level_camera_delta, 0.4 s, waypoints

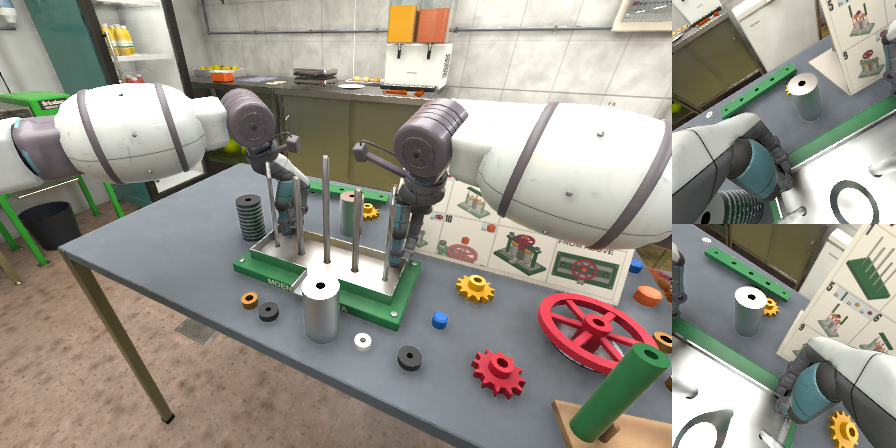R 121 359 463, -17 95 -26, 40 31 86, 2, tips 22 45 154, 31 67 155, 6 68 154. L -105 360 571, -7 96 -28, -42 -28 -86, 2, tips 21 -46 153, 30 -68 154, 5 -69 154. Base. Head 27 32. Camera 403, 0 53 85, 100 0 0

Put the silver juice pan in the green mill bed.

R499498499499500501511t500495498i500510499m500507500 L500500499499500500508t501503499i500494500m500494500 B500499500
